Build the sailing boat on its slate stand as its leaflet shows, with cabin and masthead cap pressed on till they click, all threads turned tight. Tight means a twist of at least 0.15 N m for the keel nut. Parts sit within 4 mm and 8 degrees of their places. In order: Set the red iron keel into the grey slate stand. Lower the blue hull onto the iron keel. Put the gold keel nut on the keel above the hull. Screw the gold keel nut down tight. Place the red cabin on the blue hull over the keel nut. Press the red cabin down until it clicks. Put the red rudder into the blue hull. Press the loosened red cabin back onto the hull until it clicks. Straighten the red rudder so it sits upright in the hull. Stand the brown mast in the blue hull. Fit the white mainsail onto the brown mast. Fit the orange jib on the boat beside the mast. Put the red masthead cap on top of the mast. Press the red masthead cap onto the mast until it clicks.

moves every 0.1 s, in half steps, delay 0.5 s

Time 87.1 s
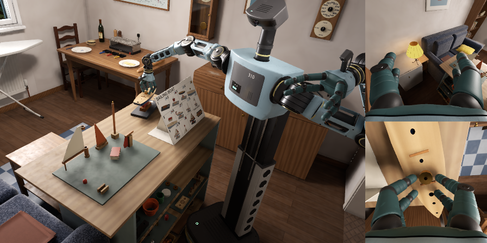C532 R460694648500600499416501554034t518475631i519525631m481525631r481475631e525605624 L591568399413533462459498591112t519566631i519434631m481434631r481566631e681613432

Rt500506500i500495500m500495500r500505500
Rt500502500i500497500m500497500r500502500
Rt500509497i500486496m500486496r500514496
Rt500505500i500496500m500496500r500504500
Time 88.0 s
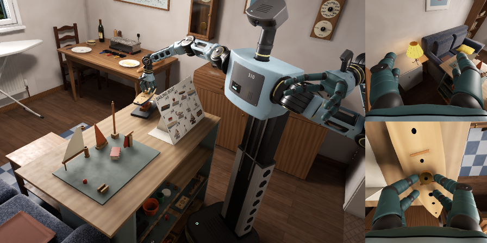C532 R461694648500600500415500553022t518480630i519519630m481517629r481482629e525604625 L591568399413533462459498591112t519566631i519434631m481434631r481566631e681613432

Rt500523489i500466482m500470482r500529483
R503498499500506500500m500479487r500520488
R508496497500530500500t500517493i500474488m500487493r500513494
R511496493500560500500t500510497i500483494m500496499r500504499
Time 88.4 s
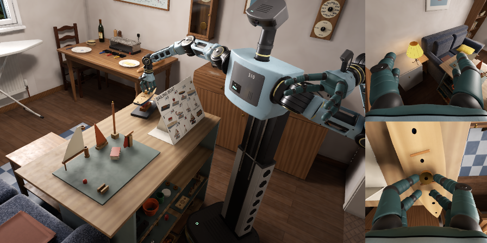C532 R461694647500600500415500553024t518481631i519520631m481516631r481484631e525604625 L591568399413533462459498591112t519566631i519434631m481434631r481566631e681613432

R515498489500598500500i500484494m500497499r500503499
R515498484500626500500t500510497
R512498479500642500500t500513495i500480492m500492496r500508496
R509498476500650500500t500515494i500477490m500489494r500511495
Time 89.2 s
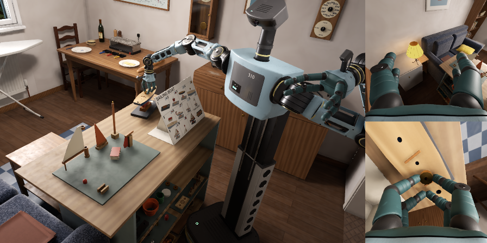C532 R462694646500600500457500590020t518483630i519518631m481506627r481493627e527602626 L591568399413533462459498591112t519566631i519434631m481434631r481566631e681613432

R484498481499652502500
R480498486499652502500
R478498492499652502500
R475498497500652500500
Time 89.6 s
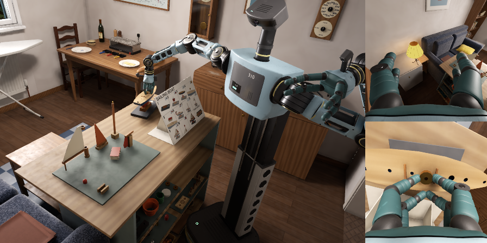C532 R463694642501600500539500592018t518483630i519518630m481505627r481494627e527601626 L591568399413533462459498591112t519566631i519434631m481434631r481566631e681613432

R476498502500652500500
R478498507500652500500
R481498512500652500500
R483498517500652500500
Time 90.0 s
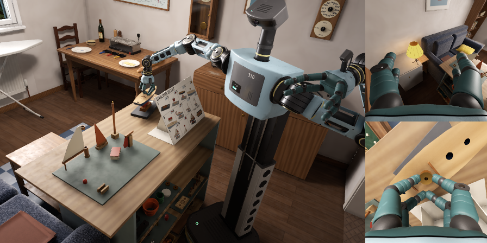C532 R460694639500600500595500531018t518483630i519518630m481505627r481495627e526603625 L591568399413533462459498591112t519566631i519434631m481434631r481566631e681613432

R488498521502652501500
R493498523502652501500
R498498523502652501500
R503498525500652500500
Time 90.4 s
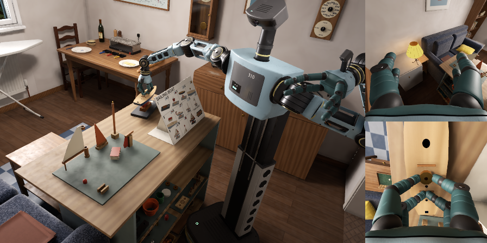C532 R456694639500600499586500448018t518483630i519518630m481505627r481495627e523607623 L591568399413533462459498591112t519566631i519434631m481434631r481566631e681613432

R508498524500650500500
R513498522500650500500
R518498520500652500500
R522498515500650500500
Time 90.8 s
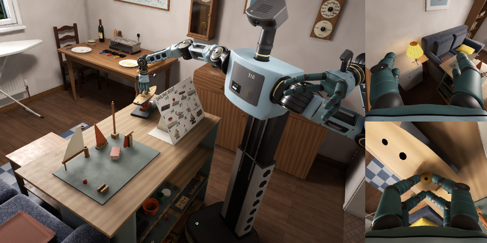C532 R453694643500600500517500401018t518483630i519518630m481505627r481495627e520610620 L591568399413533462459498591112t519566631i519434631m481434631r481566631e681613432

R524498509500644500500
R524498505500630500500
R517498500500590500500
R511498500500550500500
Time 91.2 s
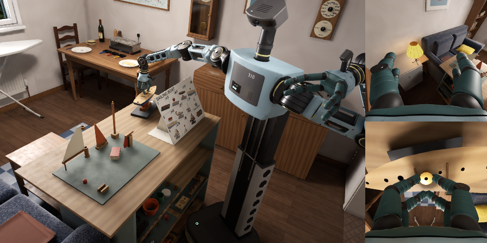C532 R454694647500600500437500422018t518483630i519518630m481505627r481495627e520610620 L591568399413533462459498591112t519566631i519434631m481434631r481566631e681613432

hold
Rt500516494i500474488m500487493r500512494
Rt500510497i500483493m500496498r500504498
Ri500484494m500497498r500503498
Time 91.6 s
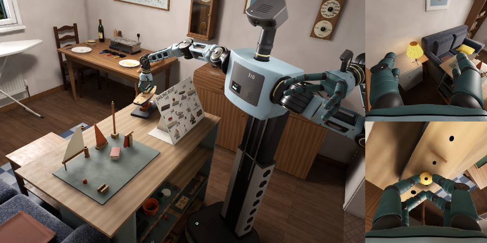C532 R458694648500600500400500490018t518483630i519518630m481505627r481495627e523607623 L591568399413533462459498591112t519566631i519434631m481434631r481566631e681613432

Rt500505498i500492497m500498499r500502499
Rt500501500i500499500m500499500r500501500
Rt500498500i500502500m500501500r500499500
Rt500496500i500503500m500503500r500497500
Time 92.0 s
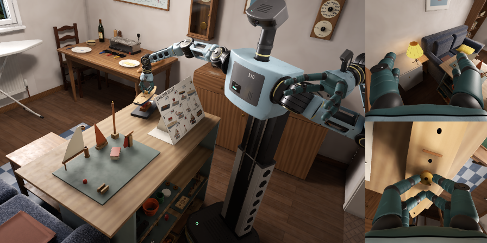C532 R458694648500600500400500504019t518483630i519518631m481506627r481494627e523607623 L591568399413533462459498591112t519566631i519434631m481434631r481566631e681613432

Rt500493500i500506500m500512501r500489501
Ri500507500m500514502r500487502
R501498498t500497500i500503500m500513503r500488503
Rm500509502r500491502
R498498499500484500500
R494498498500456500500m500503501r500497501
R488498498500420500500r500498501
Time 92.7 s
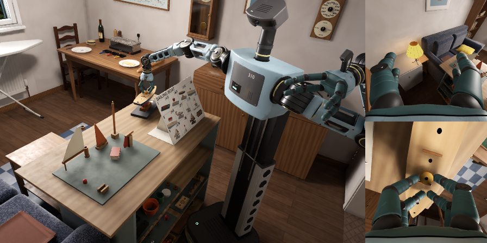C532 R458694648500600500400500504031t518477631i519523631m481513628r481487628e523607623 L591568399413533462459498591112t519566631i519434631m481434631r481566631e681613432

R483498494500386500500
R483500489500364500500
R484500485500354500500
R486500482502350501500
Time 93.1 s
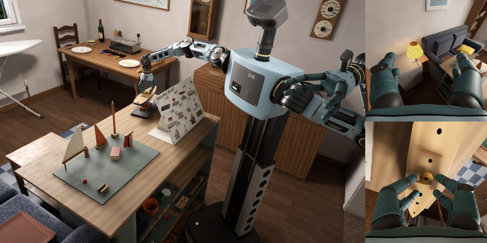C532 R458694648500600500400500500034t518475631i519526631m481523630r481477630e523607623 L591568399413533462459498591112t519566631i519434631m481434631r481566631e681613432

R489498479502348501500
R494498476500348500500
R501498475500348500500
R505498476500348500500
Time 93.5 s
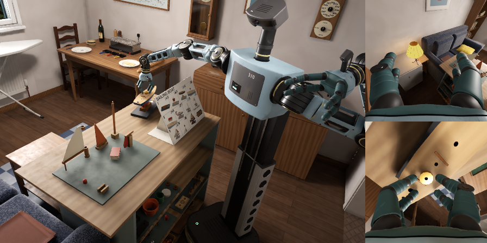C532 R455694647500600500419500442034t518475631i519526631m481525631r481475631e521610621 L591568399413533462459498591112t519566631i519434631m481434631r481566631e681613432

R511498476500348500500
R516498480500348500500
R520498482500350500500
R522498487500350500500
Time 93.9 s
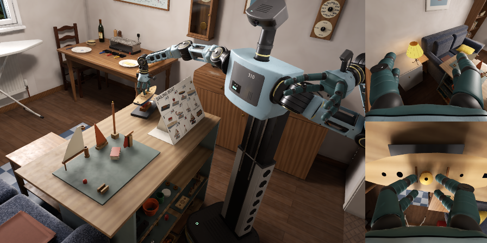C532 R454694644500600500491500400034t518475631i519526631m481525631r481475631e521610621 L591568399413533462459498591112t519566631i519434631m481434631r481566631e681613432

R522498491500350500500
R525498497500348500500
R525498501500348500500
R526500505500348500500
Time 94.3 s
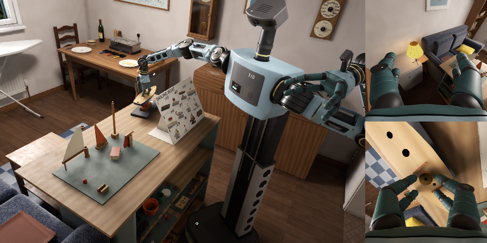C532 R455694640500600500569500428034t518475631i519526631m481525631r481475631e523607623 L591568399413533462459498591112t519566631i519434631m481434631r481566631e681613432

R524500511500348500500
R520500514500348500500
R514498518500350500500
R511498521500348500500
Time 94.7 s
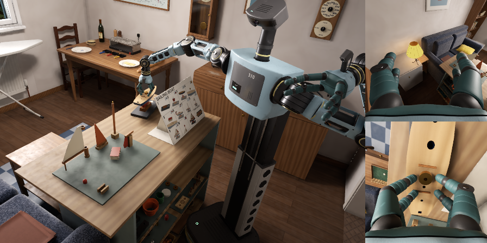C532 R458694639500600500600500505034t518475631i519526631m481525631r481475631e525603625 L591568399413533462459498591112t519566631i519434631m481434631r481566631e681613432

R507498522500348500500
R502498524500348500500
R496498522500348500500
R492500521500352500500
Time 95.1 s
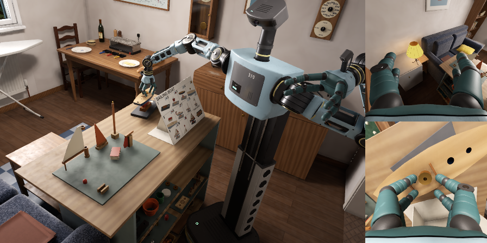C532 R462694641500600500562500579034t518475631i519526631m481525631r481475631e527601626 L591568399413533462459498591112t519566631i519434631m481434631r481566631e681613432

R489500517502360501500
R491500512502390501500
R493498506500432500500
R497498501500468500500
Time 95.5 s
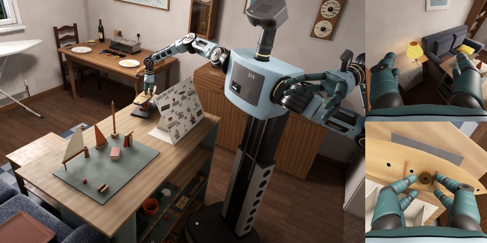C532 R463694645500600500481500598034t518475631i519526631m481525631r481475631e527602626 L591568399413533462459498591112t519566631i519434631m481434631r481566631e681613432

hold
hold
hold
hold
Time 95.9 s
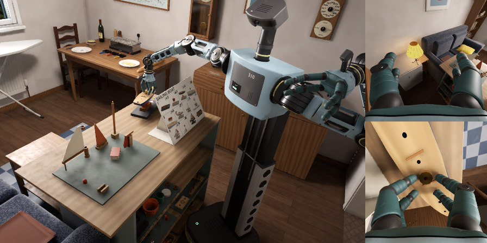C532 R461694647500600500420500560034t518475631i519526631m481525631r481475631e525604625 L591568399413533462459498591112t519566631i519434631m481434631r481566631e681613432

Rt500505500i500494500m500495500r500505500
R501498498t500510500i500490500
Rt500504500i500495500m500495500r500505500
Rt500504500i500495500m500495500r500505500
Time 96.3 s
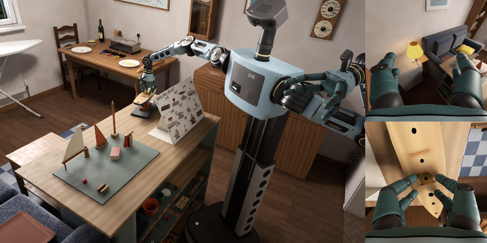C532 R461694647500600500415500553034t518475631i519526631m481525631r481475631e525604625 L591568399413533462459498591112t519566631i519434631m481434631r481566631e681613432

Rt500499500i500500499m500495500r500505500
Rt500504499i500493498m500494498r500506498
Rt500513495i500479492m500482492r500518492
Rt500521490i500468484m500472484r500528484
R503498499500506500500t500522490i500467482m500474485r500526485
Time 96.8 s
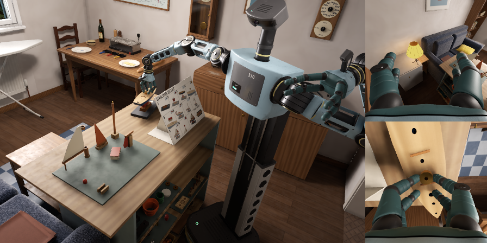C532 R461694647500600500415500553022t518481631i519519631m481519631r481481631e525604625 L591568399413533462459498591112t519566631i519434631m481434631r481566631e681613432

R507498498500530500500t500523489i500466481
R511498493500560500500t500522490m500481489r500519489
R515498489500596500500
R515498484500622500500
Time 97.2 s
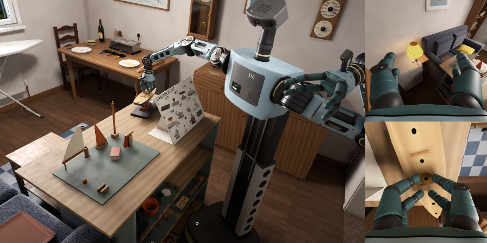C532 R461694647500600500415500553018t518483630i519517631m481505626r481494626e525604625 L591568399413533462459498591112t519566631i519434631m481434631r481566631e681613432

R512498479500640500500
R508498478500646500500
R503498475500650500500
R499498474500650500500
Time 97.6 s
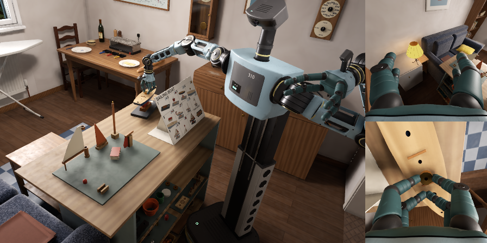C532 R462694647500600500433500574018t518483630i519517631m481505626r481495626e526603625 L591568399413533462459498591112t519566631i519434631m481434631r481566631e681613432

R492498476498650499500
R487498478500650500500
R484498481499650502500
R480498486499650502500
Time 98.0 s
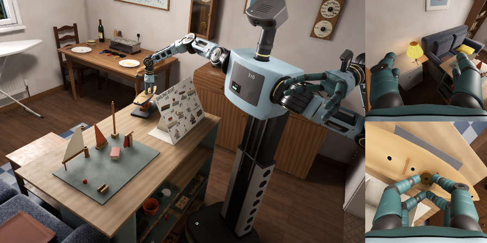C532 R463694643500600500506500600018t518483630i519517631m481505626r481495626e527601626 L591568399413533462459498591112t519566631i519434631m481434631r481566631e681613432

R478498490499650502500
R476498495500650500500
R477498500500650500500
R478498507500650500500
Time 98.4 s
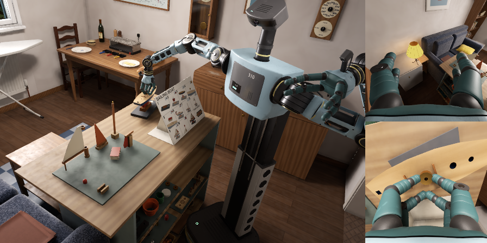C532 R461694640500600500579500562018t518483630i519517631m481505626r481495626e526602625 L591568399413533462459498591112t519566631i519434631m481434631r481566631e681613432

R479498511500650500500
R482498514502648501500
R487498518502648501500
R490498520502648501500
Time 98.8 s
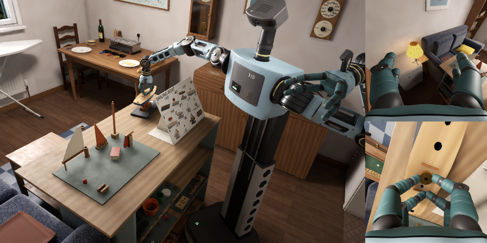C532 R457694639500600500598500482018t518483630i519517631m481505626r481495626e524605624 L591568399413533462459498591112t519566631i519434631m481434631r481566631e681613432

R496498522500650500500
R502498524500650500500
R508498524502650501500
R513498522502650501500
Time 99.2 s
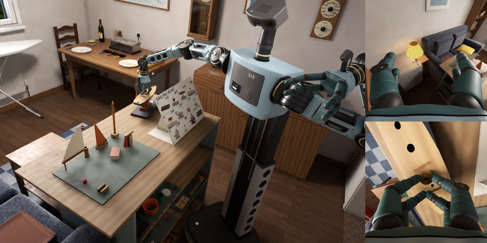C532 R454694641500600500552500415018t518483630i519517631m481505626r481495626e522610621 L591568399413533462459498591112t519566631i519434631m481434631r481566631e681613432

R516498519502648501500
R520498516500648500500
R522498510500640500500
R521498506500628500500
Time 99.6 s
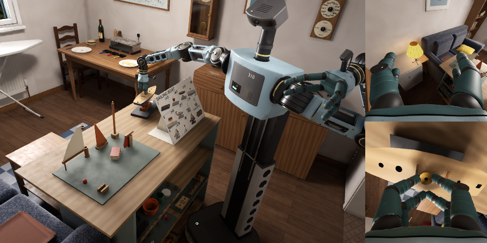C532 R453694645500600499481499402018t518483630i519517631m481505626r481495626e520612620 L591568399413533462459498591112t519566631i519434631m481434631r481566631e681613432

R516498502500588500500
R511498500500550500500
hold
hold
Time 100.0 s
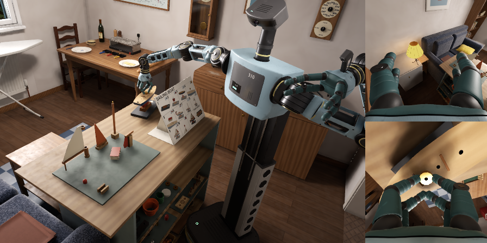C532 R456694648500600500410500457018t518483630i519517631m481505626r481495626e522611621 L591568399413533462459498591112t519566631i519434631m481434631r481566631e681613432

hold
hold
Rt500511496i500481493m500490495r500510495
Rt499500500i500499500m500499500r500499500
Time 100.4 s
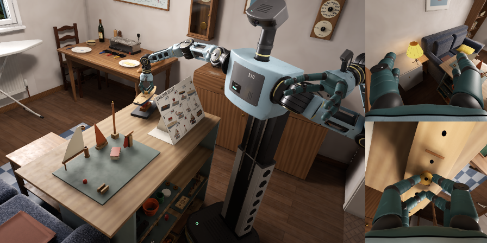C532 R458694648500600500400500495018t518483630i519517631m481505626r481495626e523608623 L591568399413533462459498591112t519566631i519434631m481434631r481566631e681613432

Rt500498500i500502500m500502500r500498500
Rt500496500i500504500m500504500r500496500
Rt501493500i500506500m500511502r500490502
Rt501493501i500506500m500514503r500487503
Rt501497501i500504500m500513503r500488503
Rm500509502r500491502
R499498497500484500500m500506502
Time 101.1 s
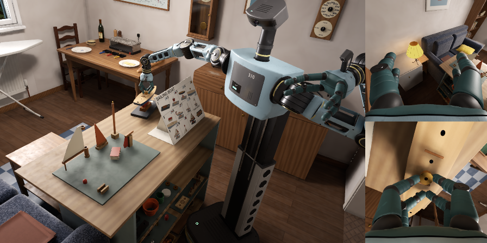C532 R458694648500600500400500496022t518481630i519519631m481507627r481492627e523608623 L591568399413533462459498591112t519566631i519434631m481434631r481566631e681613432

R494496498500456500500
R489496496500420500500r500498501
R485496494500388500500m500501500
R483498487500366500500
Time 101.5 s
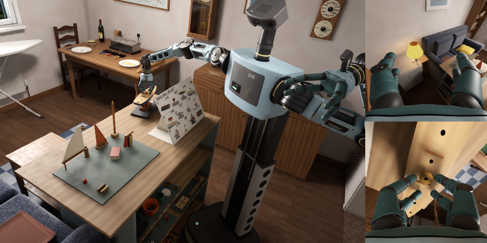C532 R458694648500600500400500496034t519475631i519525631m481520630r481480630e523608623 L591568399413533462459498591112t519566631i519434631m481434631r481566631e681613432

R485498484500356500500
R486498480500352500500
R491498478500352500500
R496498477500352500500
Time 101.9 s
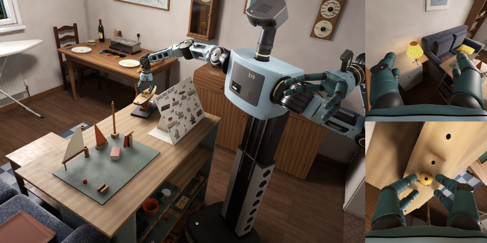C532 R457694648500600500405500469034t519475631i519525631m481524631r481476631e522610622 L591568399413533462459498591112t519566631i519434631m481434631r481566631e681613432

R502498477502352501500
R507498477500350500500
R513500477500350500500
R516500480500350500500
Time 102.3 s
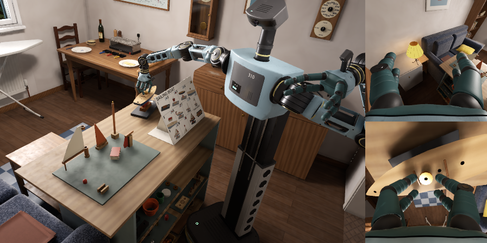C532 R454694646500600500447500415034t519475631i519525631m481525631r481475631e521611621 L591568399413533462459498591112t519566631i519434631m481434631r481566631e681613432

R519498484500352500500
R522498487500352500500
R524498492500352500500
R527498497498350499500
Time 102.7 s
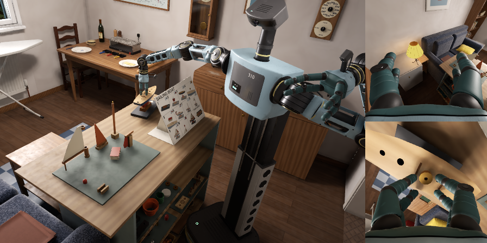C532 R454694642500600500538500408034t519475631i519525631m481525631r481475631e522610622 L591568399413533462459498591112t519566631i519434631m481434631r481566631e681613432

R525498503498350499500
R523498507500350500500
R521498512500352500500
R520500514500352500500
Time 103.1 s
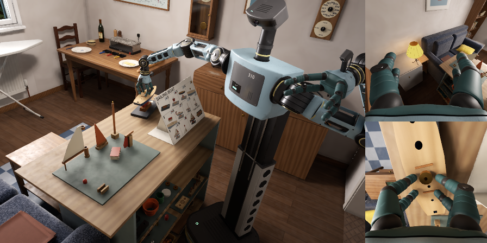C532 R457694639500600501594500467034t519475631i519525631m481525631r481475631e524605624 L591568399413533462459498591112t519566631i519434631m481434631r481566631e681613432

R514498518500350500500
R511500521500350500500
R506498524500350500500
R502498524500350500500
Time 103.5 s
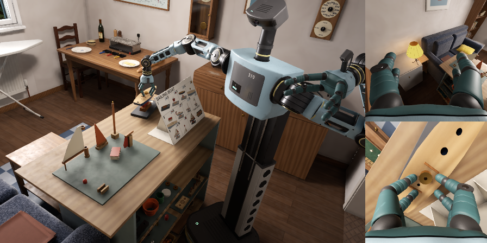C532 R461694640500600500587500549034t519475631i519525631m481525631r481475631e526601625 L591568399413533462459498591112t519566631i519434631m481434631r481566631e681613432

R496498522500350500500
R493500519500356500500
R488502515500362500500
R489500511500390500500
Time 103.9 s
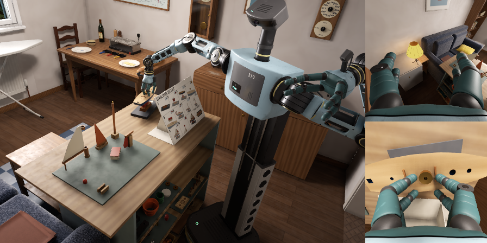C532 R463694643500600500522500598034t519475631i519525631m481525631r481475631e526600626 L591568399413533462459498591112t519566631i519434631m481434631r481566631e681613432

R493500506500432500500
hold
hold
hold
